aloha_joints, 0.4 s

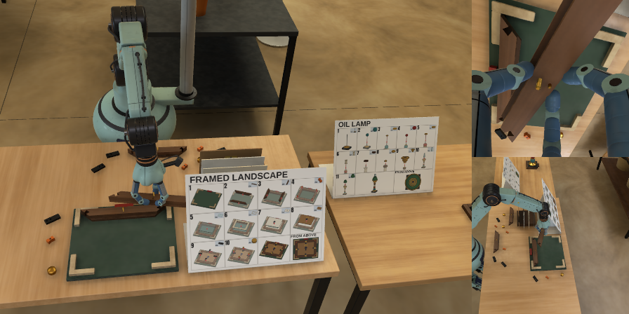R joints -4 24 89 4 55 18, 532 53 152, 6 7 -100, 96 -28 4, 30, tips 0 -28 146, 16 13 144, -16 13 144. Torso joints 266. Base. Camera 1522 48 1221, -72 18 -67, 17 98 8
[-0.068, 0.411, 1.556, 0.071, 0.961, 0.311, 0.21, 0.000, -0.028, 0.146, 0.016, 0.013, 0.144, -0.016, 0.013, 0.144, 0.266, 0.000, 0.000, 0.000]

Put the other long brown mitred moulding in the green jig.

[0.030, 0.705, 1.197, 0.025, 1.045, 0.042, 0.11, 0.000, -0.020, 0.144, 0.013, 0.008, 0.142, -0.013, 0.008, 0.142, 0.266, 0.000, 0.000, 0.000]
